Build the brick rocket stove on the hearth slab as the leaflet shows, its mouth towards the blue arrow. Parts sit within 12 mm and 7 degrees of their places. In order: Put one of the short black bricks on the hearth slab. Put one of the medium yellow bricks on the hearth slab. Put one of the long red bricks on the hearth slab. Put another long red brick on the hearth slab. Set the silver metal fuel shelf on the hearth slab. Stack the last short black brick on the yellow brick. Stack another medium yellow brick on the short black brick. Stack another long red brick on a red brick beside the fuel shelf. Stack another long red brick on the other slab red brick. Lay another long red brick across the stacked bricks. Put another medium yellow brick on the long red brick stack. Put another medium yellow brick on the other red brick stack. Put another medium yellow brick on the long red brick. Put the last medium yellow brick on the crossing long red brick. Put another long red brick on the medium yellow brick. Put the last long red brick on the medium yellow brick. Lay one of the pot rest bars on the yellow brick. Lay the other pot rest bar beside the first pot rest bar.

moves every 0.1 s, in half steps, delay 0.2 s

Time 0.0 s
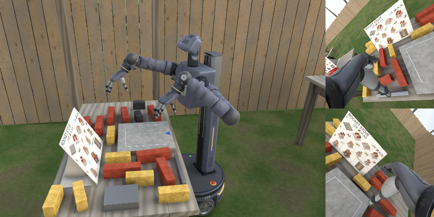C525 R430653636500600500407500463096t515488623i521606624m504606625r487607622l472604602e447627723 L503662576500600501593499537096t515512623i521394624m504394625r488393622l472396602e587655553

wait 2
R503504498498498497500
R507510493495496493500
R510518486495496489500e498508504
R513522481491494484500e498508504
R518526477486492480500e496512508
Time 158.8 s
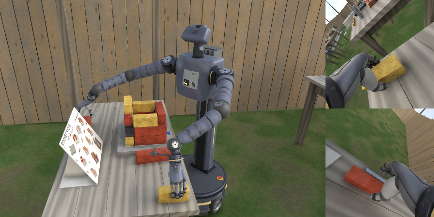C525 R363711662500600500401500487072t515503624i521590625m504590625r488591622l472592608e437658730 L512727495500600500487500599053t515489625i521420626m504421626r487421621l472422609e575649558

Lt500495500i499500500r500499500l500499500
Lt500499500i500501500m500501500r501500500l500501500
Lt501489499i500507499m500505500r500501500l500501500
Lt502478496i500515498m500509499r500503500
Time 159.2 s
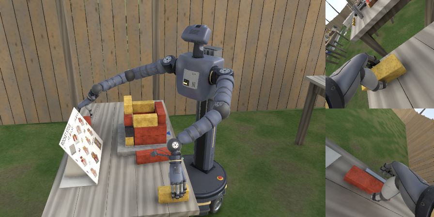C525 R363711662500600500401500487072t515503624i521590625m504590625r488591622l472592608e437658730 L512727495500600499488500599048t515485625i521422626m504422625r488422621l472422609e575649558

Lt503469492i499519496m500511497r500504499l500502500
hold
Lt502468491i499519496m500511497r500504500
Lr500503500l500502500
Lm501511497
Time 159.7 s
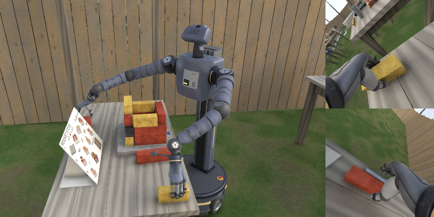C525 R363711662500600500401500487072t515503624i521590625m504590625r488591622l472592608e437658730 L512727495500600500488500599044t515483624i521424625m504424625r488424621l472424609e575649558

L499496498
L499482498
L501462502500502500500
L498434514500510500500
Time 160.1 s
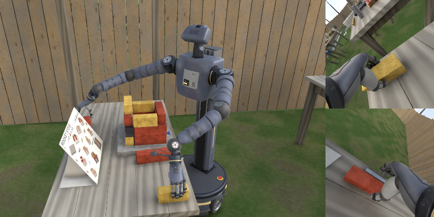C525 R363711662500600500401500487072t515503624i521590625m504590625r488591622l472592608e437658730 L512727495500600500488500599044t515483624i521424626m504424625r488424622l472425609e575649558

L497414534498518501500
L494400556498526501500e559444482
L493402569500530500500e559444487
L489408577500530500500e550448491
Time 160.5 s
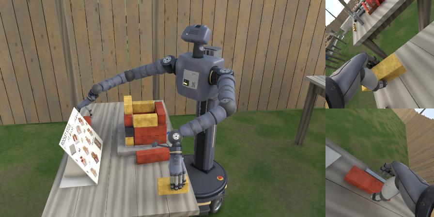C525 R363711662500600500401500487072t515503624i521590625m504590625r488591622l472592608e437658730 L512714499500600499497501600044t516483624i521424626m504424625r488424622l472425609e582644556

L491418583502530499500e543456494
L490418586503530500500e538464498
L491420587501530502500t500468491r500504499e534466500
L491426590500530500500e523468501
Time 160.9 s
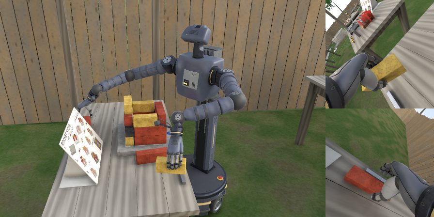C525 R363711662500600500401500487072t515503624i521590625m504590625r488591622l472592608e437658730 L510697516500600499519501598044t516483624i521424626m504424625r488424622l472425609e593633554

L490430593500530500500e518472502
L487430595503532500500e514472502
L488434597503532500500e510472503
L488436597500530500500e500474503
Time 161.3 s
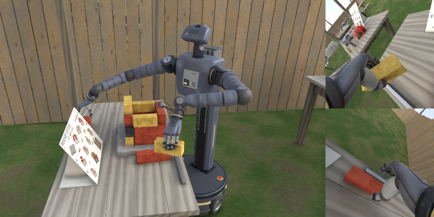C525 R363711662500600500401500487072t515503624i521590625m504590625r488591622l472592608e437658730 L508683535500600499540501592044t515483624i521424626m504424625r487425621l472425609e599627554

L489440599500530500500e495470503
L488444600502530499500
L489446601502530499500
L489450604500530500500
